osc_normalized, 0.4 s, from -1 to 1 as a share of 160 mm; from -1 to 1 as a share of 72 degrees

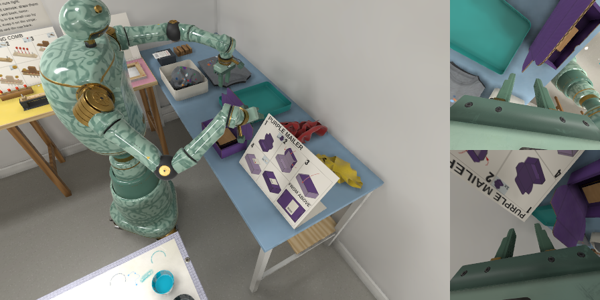R 636 -227 316, 66 47 -59, -75 33 -57, 40. L 567 125 263, -4 6 -100, -80 -60 -1, 40. Base. Camera 345 -1003 1058, 13 64 -76, 98 -20 0

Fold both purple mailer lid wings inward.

[0.023, 0.400, -0.211, -0.277, 0.229, 0.190, 0.27, 0.002, 0.001, 0.000, 0.000, 0.000, 0.000, 0.27, 0.000, 0.000, 0.000]
